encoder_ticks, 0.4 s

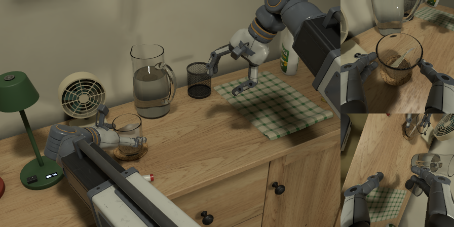R joints 5 109 71 23 -88 -31, 601 -125 207, 36 35 -86, 77 40 49, 60, tips 0 -39 146, 12 38 147, -12 38 146. L joints 13 83 114 57 -66 8, 693 130 63, 51 -67 -54, -79 -61 0, 87, tips 0 53 145, 12 -51 147, -12 -51 147. Torso joints 549. Camera -73 294 675, 76 -30 -58, -41 -91 -6
2106,3288,71,2304,1042,1691,60,0,-39,146,12,38,147,-12,38,146,2200,2994,114,2698,1299,2138,87,0,53,145,12,-51,147,-12,-51,147,549

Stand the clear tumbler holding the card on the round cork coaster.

2106,3288,71,2304,1042,1691,60,0,-39,146,12,38,147,-12,38,147,2229,3012,103,2696,1265,2137,100,0,59,145,12,-58,147,-12,-58,147,549
